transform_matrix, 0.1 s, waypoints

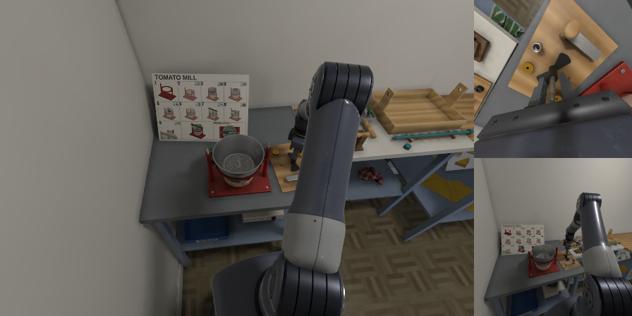R 544 -227 75, 0 0 -100, -77 63 -1, 28. Base. Head -12 51. Camera 16 136 777, 62 -13 -78, -21 -98 0
matrix: -0.635 -0.773 0.004 0.544 -0.773 0.635 -0.004 -0.227 0.001 -0.005 -1.000 0.075; gripper: 0.028
base: 0.000 0.000 0.000
head: -0.213 0.889

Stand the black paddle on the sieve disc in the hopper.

matrix: -0.637 -0.771 -0.001 0.544 -0.771 0.637 -0.005 -0.227 0.005 -0.002 -1.000 0.076; gripper: 0.000
base: 0.001 0.001 0.000
head: -0.211 0.889
